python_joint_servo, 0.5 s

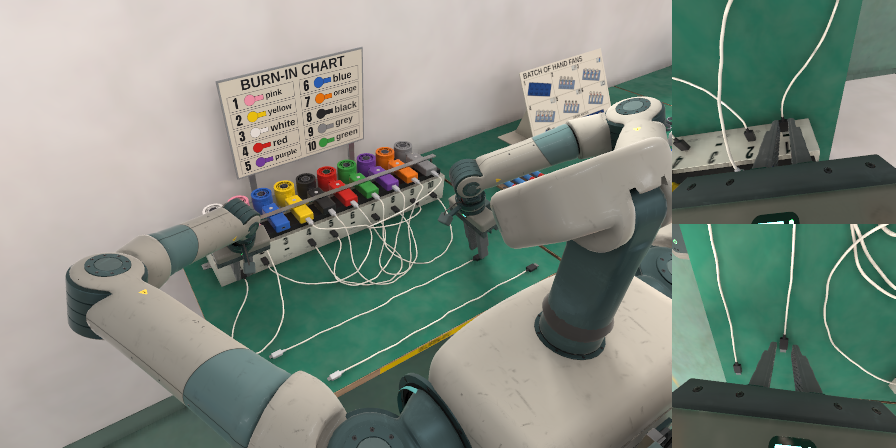R joints 105 54 -122 117 -99 84 -24, 521 -390 836, -2 -29 -96, 100 -6 0, 28. L joints 98 31 -113 90 -105 60 -115, 761 185 854, 39 0 -92, 1 100 0, 16. Torso joints 644. Base. Camera -98 348 1657, 70 -36 -62, -49 -87 -5
right.servo_j([1.825, 0.944, -2.130, 2.040, -1.728, 1.461, -0.417])
right.gripper.move(0.028)
left.servo_j([1.707, 0.540, -1.969, 1.569, -1.838, 1.047, -1.999])
left.gripper.move(0.016)
torso.move(0.644)
base.move(0.000, 0.000, 0.000)

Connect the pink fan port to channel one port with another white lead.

left.servo_j([1.701, 0.531, -1.965, 1.537, -1.828, 1.042, -2.023])
left.gripper.move(0.000)
